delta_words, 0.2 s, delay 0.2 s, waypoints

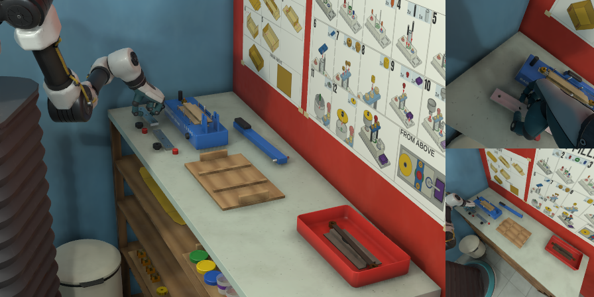R -236 838 2049, -19 98 8, 89 14 43, 11, tips 18 28 107, 19 64 109, 6 44 64, -10 41 57, -22 41 52. Base. Camera 859, 0 42 91, 100 0 0

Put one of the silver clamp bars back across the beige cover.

R right 20 up 60 tipnear 1 close 11t501510496i501489495m500501499r500501499l500500500 B500500500
